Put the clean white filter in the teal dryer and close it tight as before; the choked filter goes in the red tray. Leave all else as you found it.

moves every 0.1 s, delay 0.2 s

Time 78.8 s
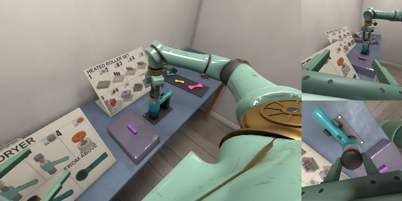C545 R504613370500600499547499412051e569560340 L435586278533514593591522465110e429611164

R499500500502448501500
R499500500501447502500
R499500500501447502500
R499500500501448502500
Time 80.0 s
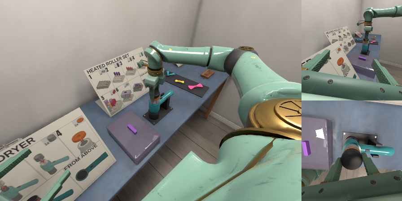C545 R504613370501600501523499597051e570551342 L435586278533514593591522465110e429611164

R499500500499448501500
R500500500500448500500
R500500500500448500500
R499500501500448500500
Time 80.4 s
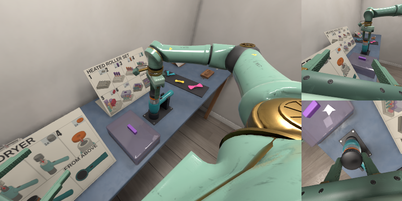C545 R504613370500600501445500584051e570549342 L435586278533514593591522465110e429611164

R499500501500448500500
R499500501500447501500
R499500501501448501500
R499500501501450501500
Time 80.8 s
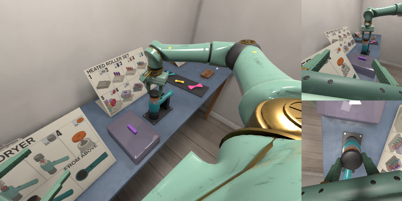C545 R504613370501600500402501518051e569546343 L435586278533514593591522465110e429611164

R499500501501459501500
R499500500501471501516
R499500500500484501500
hold
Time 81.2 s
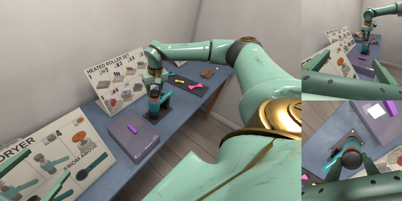C545 R504613370501600500410501457053e569545343 L435586278533514593591522465110e429611164

hold
R500500500
hold
hold
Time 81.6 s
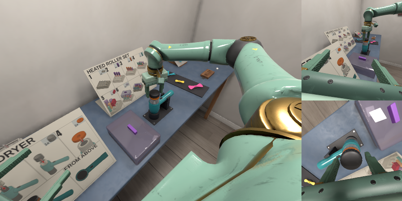C545 R503613370501600500412500453067e569545343 L435586278533514593591522465110e429611164

hold
R500499500500516500500
R500499500500533500500
R501500499500544500500
R501499499500551500500
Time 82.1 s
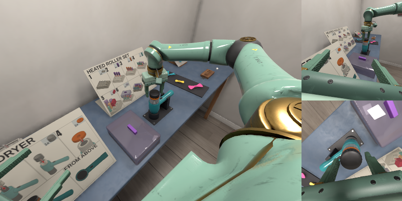C545 R503613370500600500403500477067e569545343 L435586278533514593591522465110e429611164

R501499500500554500500
R500500500499554500500
R500500500499554500500
R500499500500553500500
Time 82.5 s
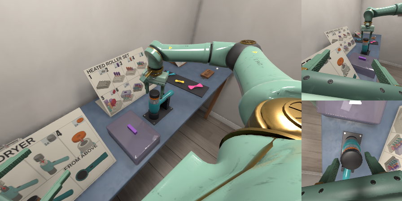C545 R504613370500600500416500554067e570548342 L435586278533514593591522465110e429611164

R501499500500546500500
R501499500500538500500
R500500500500522500500
hold
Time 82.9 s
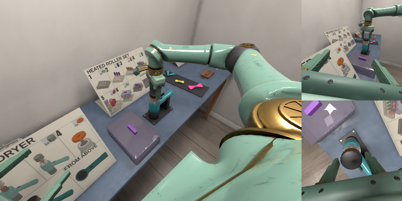C545 R504613370500600500472500596067e570550342 L435586278533514593591522465110e429611164

hold
R500499499500500500460
R500499499500500500460
R500500500500500500460
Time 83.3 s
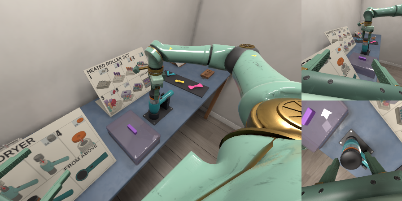C545 R504613370500600500478500598052e570550342 L435586278533514593591522465110e430611164

R500500500500500500490
R500500500500498500490
R500500500500489500490
R500500500501479500500
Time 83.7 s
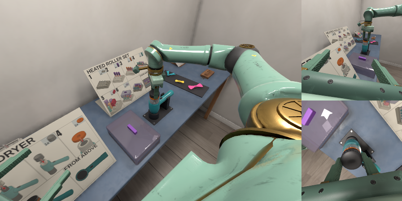C545 R504613370500600500477500597050e570550342 L435586278533514593591522465110e429611164

R500500500501467501500
R500500500501456501500
R500500500501453501500
R500500501501452501500
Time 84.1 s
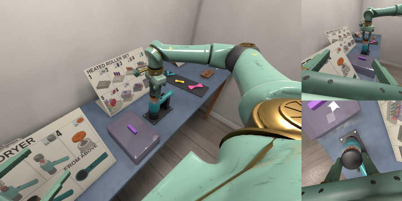C545 R504613370500600500434501575050e570548342 L435586278533514593591522465110e430611164

R500499501501452501500
R500499500501454501500
R500499500501462500500
R499499500500473500500
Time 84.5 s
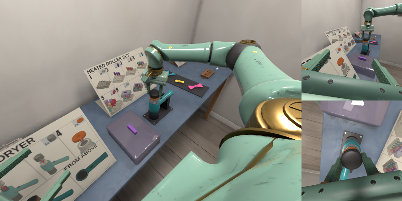C545 R504613370500600500401500512050e570546343 L435586278533514593591522465110e429611164

R500497500500486500500
R500495500
R500494500e500495500
R500494500e500494500
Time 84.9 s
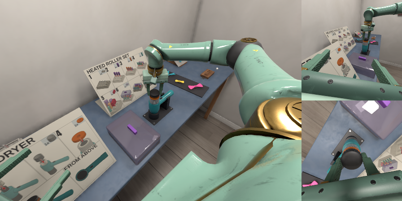C545 R504612370500600500401500486050e570545343 L435586278533514593591522465110e429611164

hold
hold
hold
R500493500500501500500
R502487500500503500500
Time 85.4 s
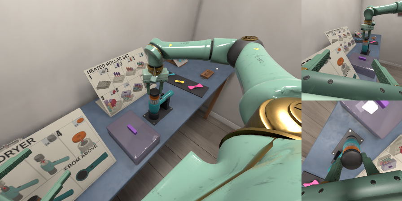C545 R504611370500600500401500487050e570544343 L435586278533514593591522465110e430611164

R511487503500512500500
R523493508500520500500
R535509512500523500500
R542525514500523500500
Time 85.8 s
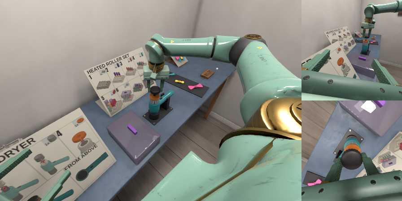C545 R507606371500600500400500500050e574543341 L435586278533514593591522465110e430611164

R544531515500523500500
R544532516500522500500
R545532516500522500500
R544532515500523500500
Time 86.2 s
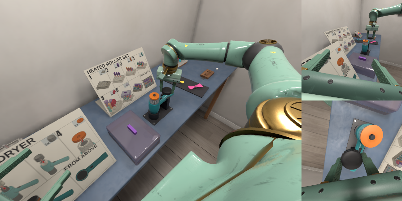C545 R525617378500600500406500535050e584547336 L435586278533514593591522465110e430611163

R541535514501523500500
R537539513501524500500
R530544510500525500500
R521548507500524500500
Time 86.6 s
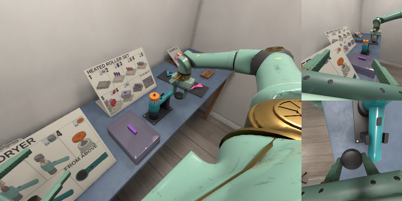C545 R544633384500600500424500565050e587550334 L435586278533514593591522465110e430611164

R512545504501519500500
R505536502501514500500
R501524500501508500500
R499514499
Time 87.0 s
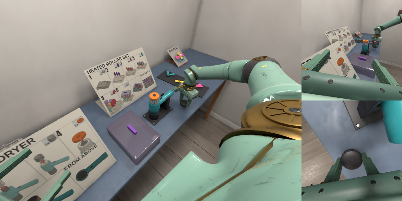C545 R552653387500600499449500586050e582559335 L435586278533514593591522465110e430611163

R499507499500501500500
R499503500500500500520
hold
R499502500500500500500
